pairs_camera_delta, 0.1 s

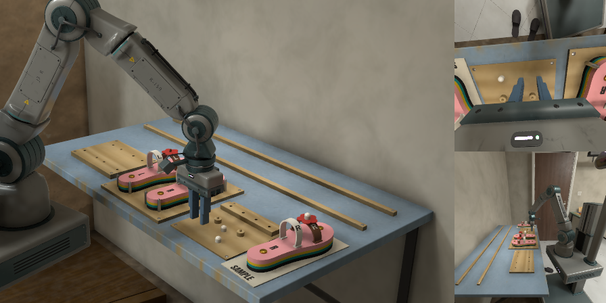R -64 148 1472, -3 93 37, -66 -29 69, 26. Base. Camera 719, 3 -93 -37

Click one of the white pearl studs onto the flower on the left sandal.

position x=+4 y=+1 z=-4 | base forward=+0 left=+0 turn_left=+0.0
